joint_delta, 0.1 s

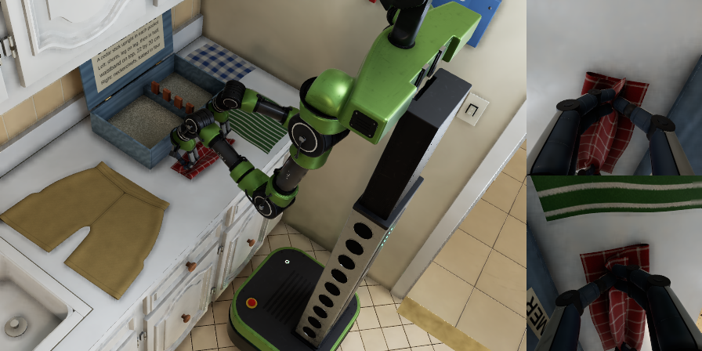R joints -27 13 90 -14 -73 -154, 531 -9 29, -14 0 -99, -99 -2 14, 0, tips 0 -5 142, 12 5 144, -12 5 144. L joints -7 5 99 -10 -74 -162, 528 175 29, -14 -2 -99, 97 17 -14, 0, tips 0 7 143, 12 -7 144, -12 -8 144. Torso joints 716. Base. Camera -259 1169 1539, 28 -58 -77, -79 -59 15

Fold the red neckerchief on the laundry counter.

R495489520497489503500t500523485i500481490m500481490 L499486522499492500500t500476485i500518491m500518491
